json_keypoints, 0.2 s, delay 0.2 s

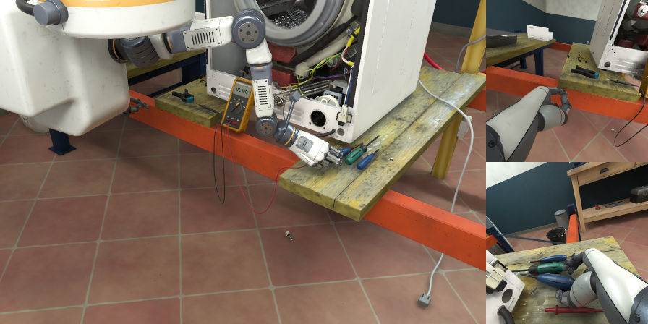R 310 -631 587, 72 -31 -62, -40 -92 0, 41, tips 15 19 125, 23 75 126, 6 75 125, -10 40 66, -21 39 60. L 298 72 542, 26 -67 -69, -95 -29 -8, 0, tips 33 -78 94, 28 -110 122, 6 -40 64, -10 -38 59, -22 -38 55. Camera -779 -915 1238, 75 39 -53, 47 -88 1
{"right": {"points": [223.4, -593.4, 660.9, 322.2, -603.0, 586.9, 298.0, -658.7, 586.7], "thumb": [15.4, 19.3, 124.8], "index": [23.5, 74.9, 125.7], "middle": [6.5, 75.2, 125.3], "ring": [-9.8, 40.5, 66.3], "little": [-21.3, 38.9, 59.9]}, "left": {"points": [266.1, 151.8, 625.2, 288.1, 68.6, 541.0, 307.2, 74.4, 542.7], "thumb": [32.8, -78.1, 94.4], "index": [28.3, -109.6, 121.7], "middle": [5.5, -40.4, 64.0], "ring": [-10.0, -37.9, 58.9], "little": [-22.1, -37.8, 54.7]}}

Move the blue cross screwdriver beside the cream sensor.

{"right": {"points": [224.1, -593.3, 659.2, 320.4, -608.3, 585.1, 301.2, -652.8, 584.9], "thumb": [15.4, 26.3, 124.8], "index": [23.5, 68.9, 125.7], "middle": [6.5, 70.2, 125.3], "ring": [-9.9, 40.4, 66.3], "little": [-21.1, 38.9, 60.0]}, "left": {"points": [266.1, 151.9, 625.7, 288.1, 68.7, 541.5, 307.2, 74.5, 543.2], "thumb": [32.9, -78.2, 95.1], "index": [28.4, -109.8, 121.7], "middle": [5.5, -40.4, 63.9], "ring": [-10.4, -37.1, 59.1], "little": [-22.0, -37.9, 54.7]}}
